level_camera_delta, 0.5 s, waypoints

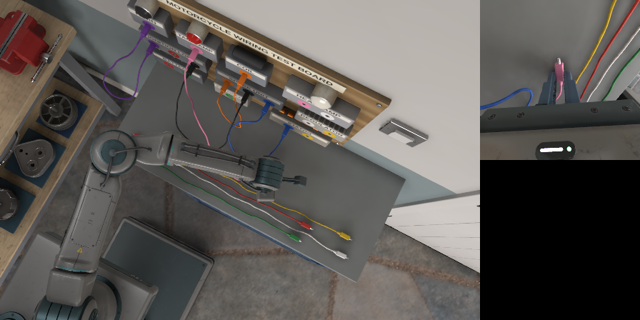R 73 1313 138, 2 100 -1, -1 0 -100, 11. Base. Camera 1335, 0 99 16, 100 0 0

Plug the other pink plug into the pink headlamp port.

R501503502500466500489 B500500500
